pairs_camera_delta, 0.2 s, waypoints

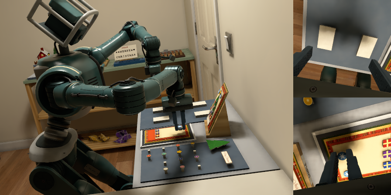R 127 111 1234, 14 94 32, -99 13 5, 17. L 51 -36 1466, 14 94 30, 0 30 -95, 110. Base. Camera 535, -15 -94 -30

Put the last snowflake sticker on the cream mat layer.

R: position x=+1 y=+6 z=+1 rotation rx=+0.1 ry=+0.7 rz=+0.2 grip=-4 | L: position x=+0 y=+0 z=+0 | base forward=+0 left=+0 turn_left=+0.0
